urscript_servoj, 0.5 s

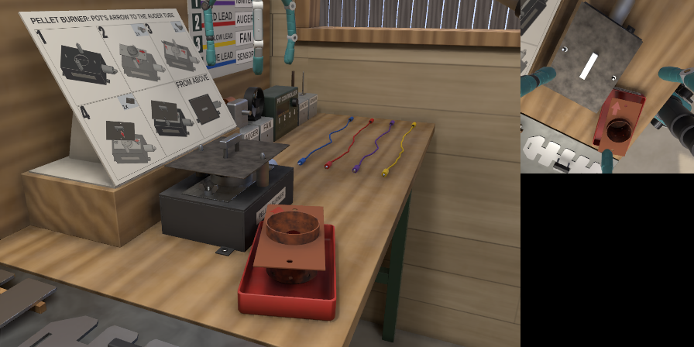R joints 123 25 -87 93 117 -103 -115, 567 -43 1148, -1 0 -100, -99 -12 1, 137, tips 0 -75 200, 65 37 200, -65 37 199. Torso joints 287. Base. Camera 168 625 1236, 47 -81 -34, -87 -50 0
servoj([2.1541, 0.4352, -1.5208, 1.6177, 2.0419, -1.7999, -2.0125])
rq_move(56)
set_thumb([0.000, -0.075, 0.200])
set_index([0.065, 0.037, 0.200])
set_middle([-0.065, 0.037, 0.199])
set_torso([0.287])
set_base([0.000, 0.000, 0.0000])

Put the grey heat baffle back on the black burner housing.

halt
